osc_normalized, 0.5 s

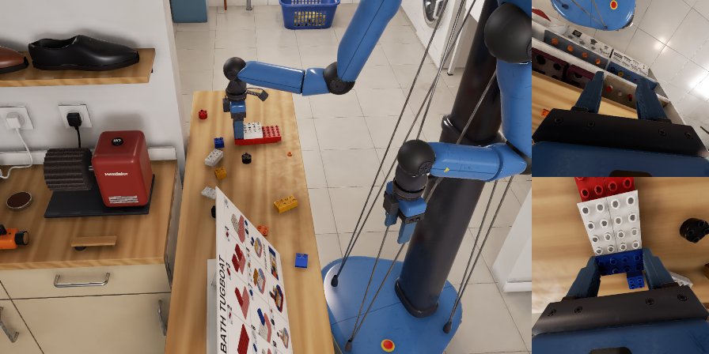R 438 -445 51, 0 0 -100, 20 98 0, 63. L 235 216 157, 0 0 -100, 0 100 0, 49. Base. Camera 791 863 1034, -24 -71 -67, -94 33 0

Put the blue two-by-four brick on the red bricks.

[0.001, 0.000, -0.097, 0.000, 0.000, 0.000, -0.12, 0.000, 0.000, 0.000, 0.000, 0.000, 0.000, -0.05, 0.000, 0.000, 0.000]
